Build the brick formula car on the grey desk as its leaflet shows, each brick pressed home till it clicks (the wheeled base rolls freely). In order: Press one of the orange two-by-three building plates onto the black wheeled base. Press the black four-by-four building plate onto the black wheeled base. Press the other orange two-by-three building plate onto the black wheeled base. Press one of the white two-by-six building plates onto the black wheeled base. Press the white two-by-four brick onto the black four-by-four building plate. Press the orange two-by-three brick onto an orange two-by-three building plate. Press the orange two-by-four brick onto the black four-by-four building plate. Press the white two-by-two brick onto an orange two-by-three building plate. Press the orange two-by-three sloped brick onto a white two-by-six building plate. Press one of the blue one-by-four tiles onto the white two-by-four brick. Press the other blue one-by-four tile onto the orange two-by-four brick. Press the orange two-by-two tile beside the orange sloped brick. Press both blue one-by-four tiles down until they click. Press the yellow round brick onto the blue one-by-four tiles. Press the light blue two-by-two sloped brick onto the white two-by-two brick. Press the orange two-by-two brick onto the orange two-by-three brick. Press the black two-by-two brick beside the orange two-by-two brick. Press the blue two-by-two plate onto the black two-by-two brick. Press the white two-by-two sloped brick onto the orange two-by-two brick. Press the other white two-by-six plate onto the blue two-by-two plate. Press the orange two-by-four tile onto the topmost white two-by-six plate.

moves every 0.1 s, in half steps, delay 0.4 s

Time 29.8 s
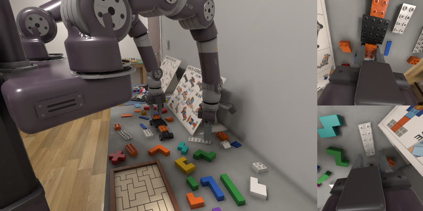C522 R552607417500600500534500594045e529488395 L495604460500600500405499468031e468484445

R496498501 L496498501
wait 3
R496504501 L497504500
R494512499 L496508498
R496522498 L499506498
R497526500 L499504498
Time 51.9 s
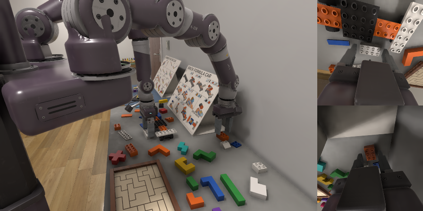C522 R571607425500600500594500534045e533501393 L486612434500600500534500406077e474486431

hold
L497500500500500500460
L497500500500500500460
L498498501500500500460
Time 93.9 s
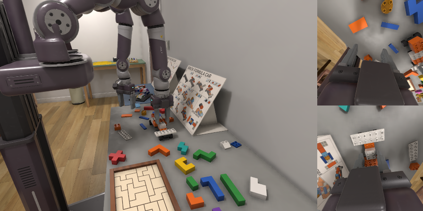C522 R504594439500600500406500467039e487469428 L455594477500600500586500448071e457467477

R527520588500492500500
R525540579502492499500
R516562558502492499500
R509576536502492499500
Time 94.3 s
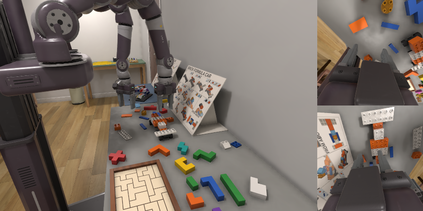C522 R510588457500600499408499462045e484471436 L455594477500600500586500448071e457467477

R504566515
R500546503
R499524498502498499500
R499510498
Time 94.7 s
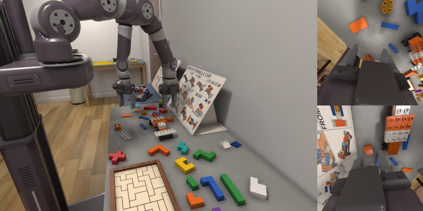C522 R514598472499600499410499457045e484489442 L455594477500600500586500448071e457467477

hold
hold
hold
hold
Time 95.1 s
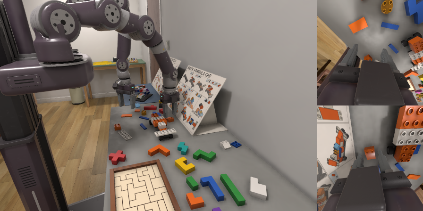C522 R515607473500600499411499455045e484496442 L455594477500600500586500448071e457467477

R496504501
R495510504503502500500
R495516504
R498518501
R499518498
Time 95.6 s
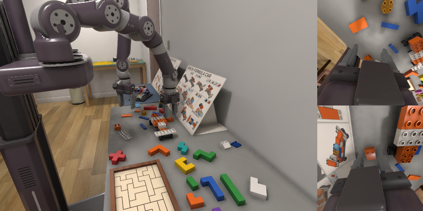C522 R514608473500600499411499455045e484497442 L455594477500600500586500448071e457467477

R499514498
R499508498
R499502498
hold
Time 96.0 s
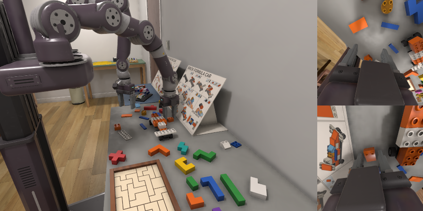C522 R514612474499600500411500455045e483501442 L455594477500600500586500448071e457467477

hold
R497498500500500500460
R497498500500500500460
R499498498500500500460
hold
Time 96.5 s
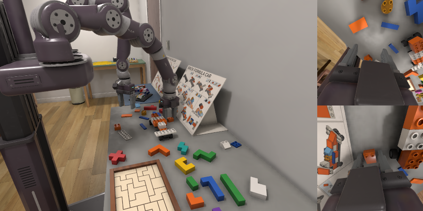C522 R514613474500600500411500455045e483502442 L455594477500600500586500448071e457467477

hold
hold
R499478498
R499460498
R499454498498494501500
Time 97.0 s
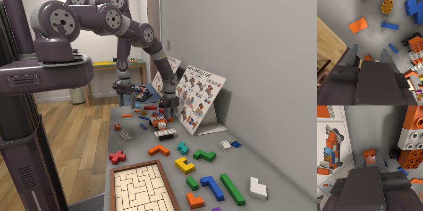C522 R514613474499600500411500455030e483502442 L455594477500600500586500448071e457467477

R498456497498484501500
R497458492500466500500
R495462486500448500500
R494468479500438500500
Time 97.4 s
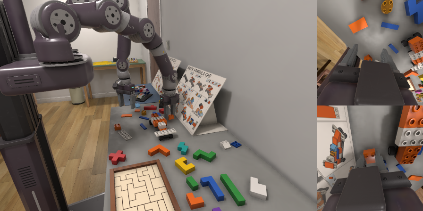C522 R514607474499600500411500454030e484496442 L455594477500600500586500448071e457467477

R496472475500438500500
R493478470498438501500
R493480468498436501500
R492484466500436500500
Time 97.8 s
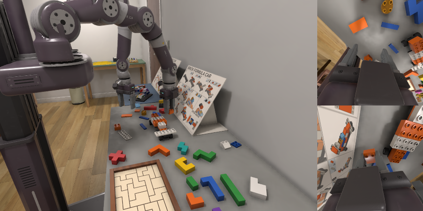C522 R514599471500600501434500425030e484486441 L455594477500600500586500448071e457467477

R492488463501438502500 L500500500
R491492462500438500500 L514504505
R492494463500438500500 L533510510
R492496463498438501500 L556518518
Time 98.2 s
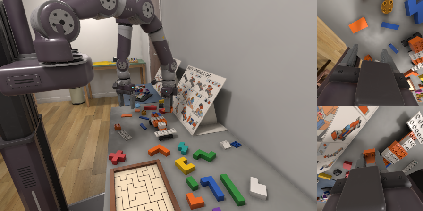C522 R513595465500600500476500403030e484479438 L455594477500600500586500448071e457467477

R492496466498438501500 L573526523
R492496466500436500500 L579532525500498500500
R491496464500438500500 L573534523
R492496466500438500500 L546534515
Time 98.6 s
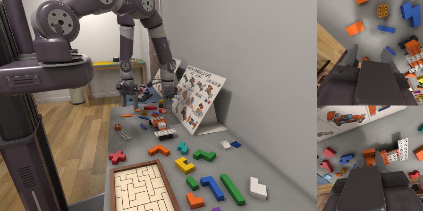C522 R511594456500600500523500403030e486475435 L462597479499600500586500448071e459470479

R491496464500436500500 L522530506500500497506
R492496463500436500500e504496492 L507520502e496524501
R491498462500438500500e511494484
R492496463501438502500e511494482
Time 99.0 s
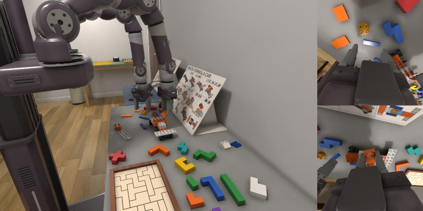C522 R510593449500600500566500425030e487472431 L477605484499600500586501449071e463479482

R491496464500438500500e509494483 L499498498
R491500464500438500500e508496484
R492500463500436500500e508498481
R492502463500438500500
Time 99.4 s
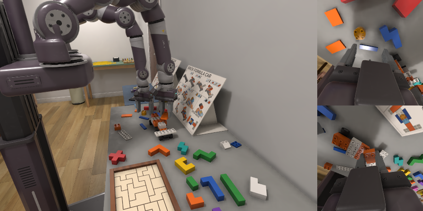C522 R508593441499600501593501464030e488470427 L478608484500600500586500449077e462482483

R491506464500440500500
R493514475500458500500
R494518485500480500500
R498512494
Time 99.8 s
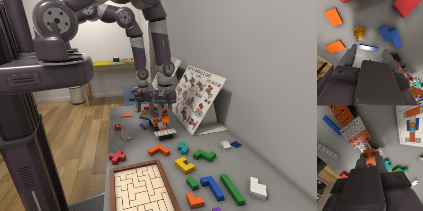C522 R507593434499600500600501506030e490469424 L478608484500600500586500449077e462482482

R499506498499498498500
hold
hold
hold
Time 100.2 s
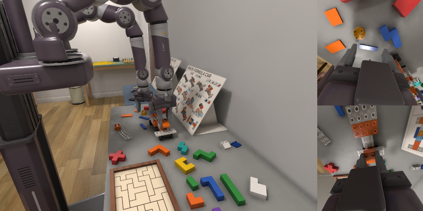C522 R506597429499600500595501531030e492472421 L478608484500600500586500449077e462482482

R497502500 L495506504
R497508500 L495516506500502500500
R498514501 L495524504
R498516501 L497528502
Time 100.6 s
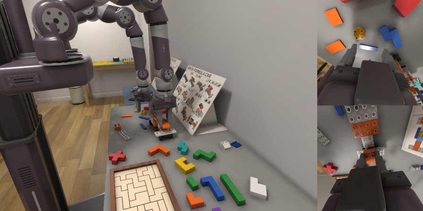C522 R506597429500600500595500532030e492472421 L478608484500600500586500449077e462482482

R498514501 L497524500
R498512501 L499516498
R497508500 L499508498
R497502500 L497502500
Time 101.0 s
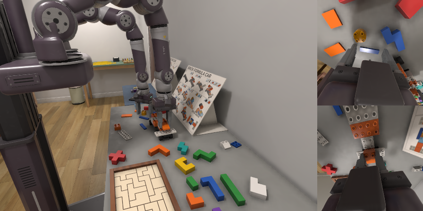C522 R506600429500600500595500532030e492475422 L478613485499600500586500448077e463487483

hold
hold
hold
hold
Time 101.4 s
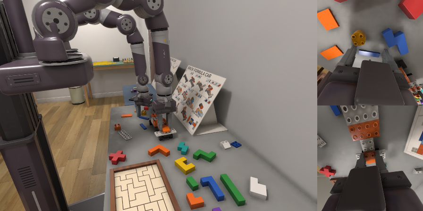C522 R506602429500600500595500532030e492477422 L478615485500600500586500448077e463490483

hold
R498500501 L497500500500500500460
R497500502 L497500500500500500460
L497500500500500500460
R498500501 L498500501500500500490
L498498501500500500490
R497502500 L498498501500500500490
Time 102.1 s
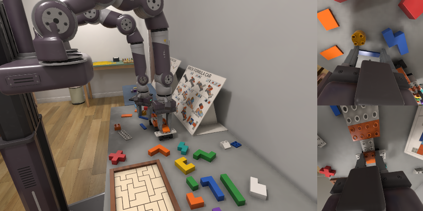C522 R506602430500600500595500532030e492477422 L478615485500600500586500448063e463490483

R497502500
R499502498 L499500498
R496508498501500502500
R496516498
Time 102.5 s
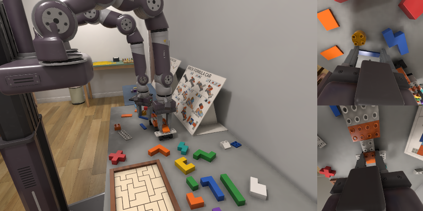C522 R506603430500600500595500532030e492478423 L478615485500600500586500448063e463490484

R492522496
R492528496
R492526496
R492524496
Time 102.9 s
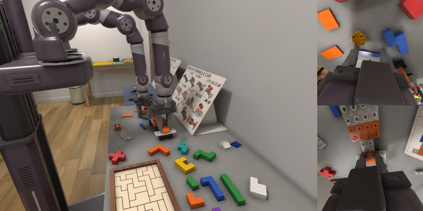C522 R506603430500600500595500531030e493478422 L477615485500600500586500448063e463490483

R495514496
R498502497500500503500
R499500498
hold
